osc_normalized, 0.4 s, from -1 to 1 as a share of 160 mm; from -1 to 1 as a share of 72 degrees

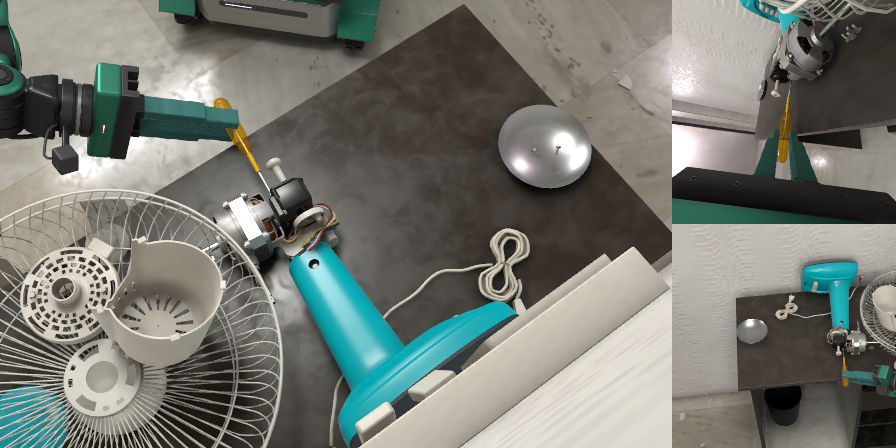R 979 149 33, -24 90 -37, 24 -31 -92, 17. Camera 1404 372 901, -34 -6 -94, -17 98 0

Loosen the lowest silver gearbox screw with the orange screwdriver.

[-0.009, 0.011, 0.011, -0.249, -0.202, 0.002, 0.87]
